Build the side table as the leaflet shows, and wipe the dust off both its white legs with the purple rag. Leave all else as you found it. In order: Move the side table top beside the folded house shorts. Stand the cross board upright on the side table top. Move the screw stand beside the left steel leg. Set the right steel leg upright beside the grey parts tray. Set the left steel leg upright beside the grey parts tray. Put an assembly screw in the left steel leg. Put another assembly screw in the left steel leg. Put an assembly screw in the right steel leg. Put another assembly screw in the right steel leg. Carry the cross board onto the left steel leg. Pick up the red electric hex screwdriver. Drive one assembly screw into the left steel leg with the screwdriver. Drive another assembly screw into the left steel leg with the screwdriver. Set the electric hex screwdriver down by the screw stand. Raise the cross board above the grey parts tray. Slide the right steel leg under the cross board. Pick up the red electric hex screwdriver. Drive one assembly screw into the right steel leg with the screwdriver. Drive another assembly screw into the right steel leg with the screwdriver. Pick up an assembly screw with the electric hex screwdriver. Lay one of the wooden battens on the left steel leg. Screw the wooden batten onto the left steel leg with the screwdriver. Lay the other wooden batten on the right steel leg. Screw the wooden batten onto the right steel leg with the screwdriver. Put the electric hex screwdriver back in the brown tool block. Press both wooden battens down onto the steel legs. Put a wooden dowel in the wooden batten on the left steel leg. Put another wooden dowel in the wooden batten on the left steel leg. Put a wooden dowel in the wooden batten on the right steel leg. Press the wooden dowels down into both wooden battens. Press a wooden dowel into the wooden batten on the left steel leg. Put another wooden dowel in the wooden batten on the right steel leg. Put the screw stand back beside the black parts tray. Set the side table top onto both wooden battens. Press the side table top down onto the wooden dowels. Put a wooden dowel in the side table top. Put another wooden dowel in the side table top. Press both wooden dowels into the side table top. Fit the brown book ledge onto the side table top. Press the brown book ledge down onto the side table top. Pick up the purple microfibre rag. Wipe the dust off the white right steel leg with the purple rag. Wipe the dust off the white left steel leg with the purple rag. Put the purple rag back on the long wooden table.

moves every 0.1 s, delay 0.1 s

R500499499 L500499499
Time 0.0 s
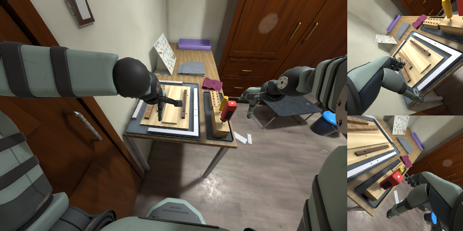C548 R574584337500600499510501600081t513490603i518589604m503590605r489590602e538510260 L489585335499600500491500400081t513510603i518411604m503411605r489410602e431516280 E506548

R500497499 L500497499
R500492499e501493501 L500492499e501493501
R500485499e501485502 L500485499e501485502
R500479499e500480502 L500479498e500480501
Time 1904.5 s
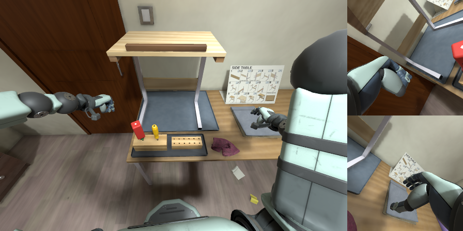C548 R596608341497594534530468590060t513504605i517576605m503576605r489576603e556519288 L427602351506598520468521408000t518463568i515463603m505464562r491466556e399528257 E494548

hold
hold
hold
hold
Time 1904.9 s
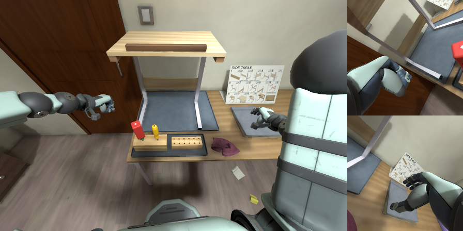C548 R596608340497594534530468590060t513504605i517576605m503576605r489576603e556519288 L427602351506598520468521408000t518463568i515463603m505464562r491466556e399528257 E494548

done
